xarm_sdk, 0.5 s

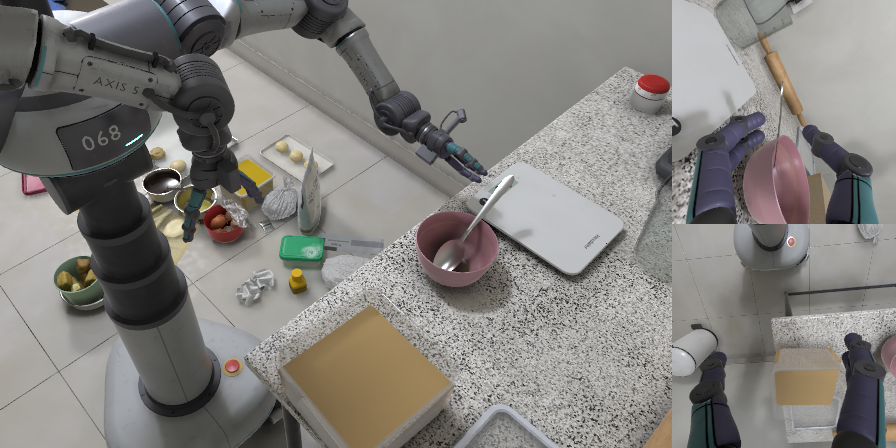R 271 49 993, 0 0 -100, 0 100 0, 83, tips 0 -50 96, 8 49 97, -8 49 97. L 369 456 873, 99 5 -13, 14 -51 85, 28, tips 0 20 96, 8 -19 97, -8 -19 97. Camera 717 -186 1512, -49 46 -74, 68 73 0
right.set_servo_cartesian([270.8, 48.9, 992.8, -180.0, 0.1, -179.9])
right.set_gripper_position(850)
right.move_thumb(0.0, -49.8, 96.1)
right.move_index(7.6, 49.0, 96.9)
right.move_middle(-7.6, 49.0, 96.9)
left.set_servo_cartesian([368.6, 455.5, 873.4, 99.0, -31.0, 88.1])
left.set_gripper_position(282)
left.move_thumb(0.0, 19.7, 95.8)
left.move_index(7.6, -19.3, 96.8)
left.move_middle(-7.6, -19.3, 96.8)

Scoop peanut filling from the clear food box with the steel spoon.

right.set_servo_cartesian([271.2, 49.5, 955.0, -180.0, 0.1, -179.9])
left.set_servo_cartesian([369.0, 455.6, 873.9, 98.9, -31.0, 88.1])
left.set_gripper_position(286)
left.move_thumb(0.0, 19.9, 95.8)
left.move_index(7.6, -18.8, 96.8)
left.move_middle(-7.6, -18.8, 96.8)
